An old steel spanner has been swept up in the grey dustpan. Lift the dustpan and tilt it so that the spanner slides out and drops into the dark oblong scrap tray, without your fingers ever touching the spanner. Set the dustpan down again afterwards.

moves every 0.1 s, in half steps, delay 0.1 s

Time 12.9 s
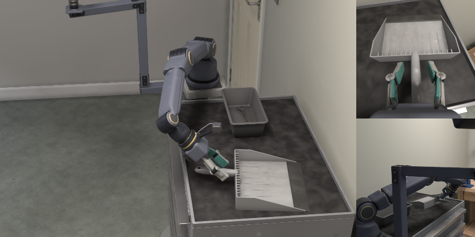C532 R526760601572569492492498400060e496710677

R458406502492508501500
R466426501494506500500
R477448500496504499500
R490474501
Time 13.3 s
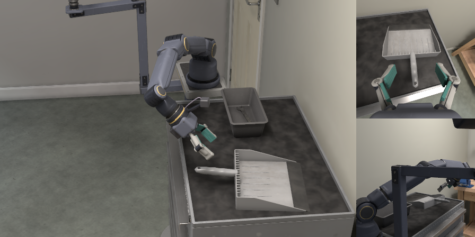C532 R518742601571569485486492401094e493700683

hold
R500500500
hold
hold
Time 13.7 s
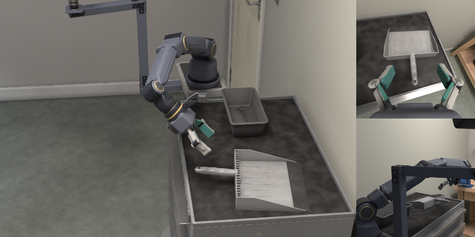C532 R517740601571569484486492401096e492699683

hold
hold
hold
hold
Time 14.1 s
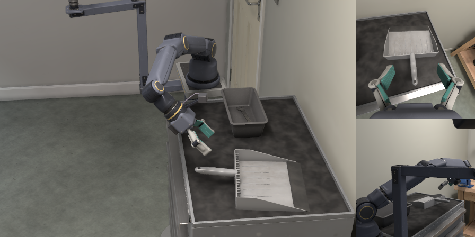C532 R517740601571569484486492401096e492699683

done
